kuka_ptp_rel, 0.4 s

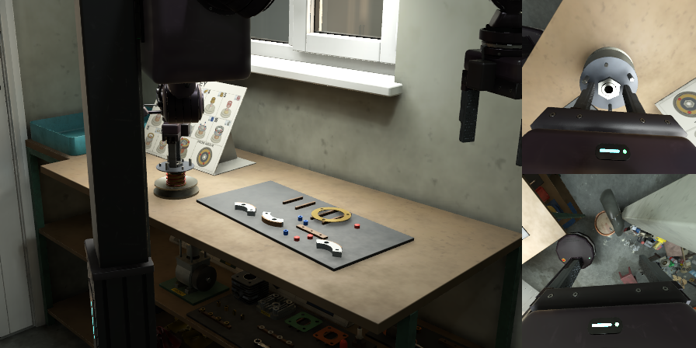R joints 147 4 125 116 31 36 148, 343 -494 1227, 0 0 -100, 0 -100 0, 110. L joints 2 7 79 80 15 -87 63, 135 633 898, 0 0 -100, 40 92 0, 52. Torso joints 940. Base. Camera -236 -1201 1466, 31 90 -31, 94 -33 0

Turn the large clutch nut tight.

L: PTP_REL {A1 0.19, A2 -0.30, A3 0.32, A4 0.26, A5 -0.03, A6 0.42, A7 -0.11}
L: GRIP(1.8)
